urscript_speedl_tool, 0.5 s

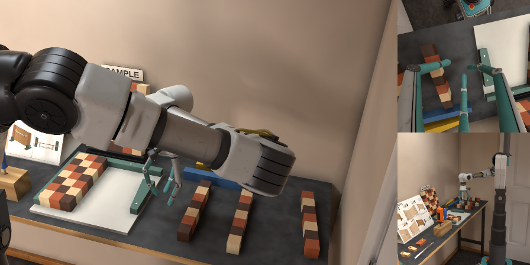R -86 795 955, -12 99 -3, -51 -4 86, 37, tips 0 -45 199, 13 8 200, -13 8 200. Base. Camera 878, 1 53 85, 100 -2 0

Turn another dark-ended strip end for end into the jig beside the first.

speedl(in_tool([-0.084, -0.062, 0.025, 0.08, -0.15, -0.96]), a=5)
rq_move(200)
set_thumb([0.000, 0.000, 0.000])
set_index([0.000, 0.000, 0.000])
set_middle([0.000, 0.000, 0.000])
set_base([0.000, 0.000, 0.000])
